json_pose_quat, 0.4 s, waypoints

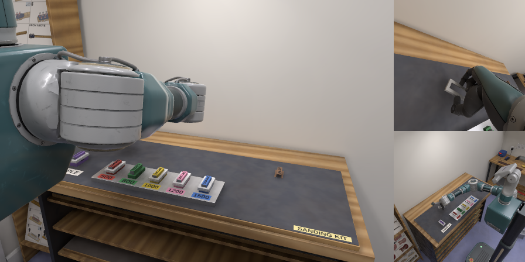R 562 117 63, 1 0 -100, 85 -53 1, 17, tips 17 23 107, 18 65 108, 6 45 65, -10 42 58, -22 41 52. Base. Camera -244 -396 456, 89 29 -36, 32 -95 1
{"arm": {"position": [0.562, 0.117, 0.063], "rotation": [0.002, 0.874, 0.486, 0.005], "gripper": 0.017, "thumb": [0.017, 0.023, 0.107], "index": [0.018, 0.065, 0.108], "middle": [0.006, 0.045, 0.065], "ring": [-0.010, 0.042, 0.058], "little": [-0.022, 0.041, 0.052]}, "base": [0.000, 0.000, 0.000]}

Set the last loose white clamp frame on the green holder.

{"arm": {"position": [0.530, 0.090, 0.065], "rotation": [0.003, 0.719, 0.695, 0.002], "gripper": 0.002, "thumb": [0.016, 0.025, 0.106], "index": [0.019, 0.059, 0.107], "middle": [0.006, 0.045, 0.064], "ring": [-0.010, 0.041, 0.058], "little": [-0.021, 0.041, 0.052]}}
